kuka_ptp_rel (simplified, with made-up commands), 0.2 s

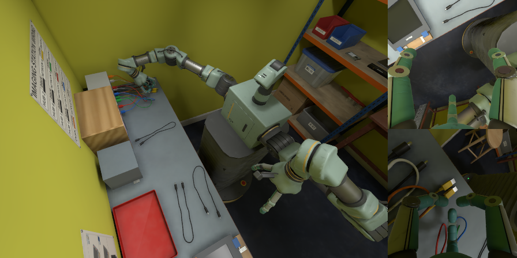R joints 106 64 -121 58 -134 150 3, 362 -576 844, -53 14 -83, -20 94 28, 18, tips 0 -17 133, 14 8 133, -15 8 132. L joints 154 63 -103 115 -114 160 -101, 270 334 1126, 0 0 -100, 0 -100 0, 142, tips 0 82 147, 71 -41 147, -71 -41 147. Torso joints 222. Base. Camera 630 328 1714, -34 -45 -82, -86 49 9

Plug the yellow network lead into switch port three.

R: PTP_REL {A1 -3.36, A2 1.20, A3 3.04, A4 1.38, A5 1.56, A6 -3.19, A7 3.22}
R: GRIP(18.5)
